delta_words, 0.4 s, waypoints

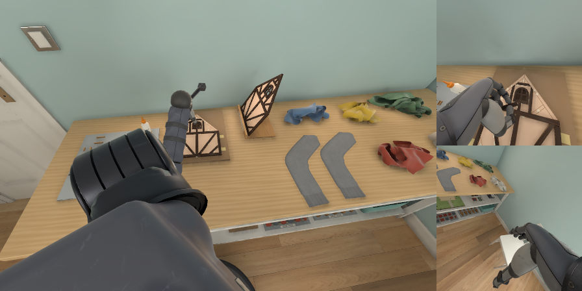R 505 245 -317, 0 100 0, 82 0 58, 96, tips 15 -12 123, 21 106 124, 4 106 125, -13 107 122, -28 104 102. L -117 564 616, 34 94 10, 64 -15 -76, 0, tips 18 -35 106, 19 -55 108, 6 -44 68, -10 -41 61, -22 -40 55. Base. Head 55 50. Camera 654, 0 77 64, 100 0 0

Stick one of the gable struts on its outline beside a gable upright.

R right 0 L right 64 down 55 away 27 tipaway 13 ccw 12 tipleft 2t500498499i500502499m500500501r500501500l500500500 B500500500 E499500
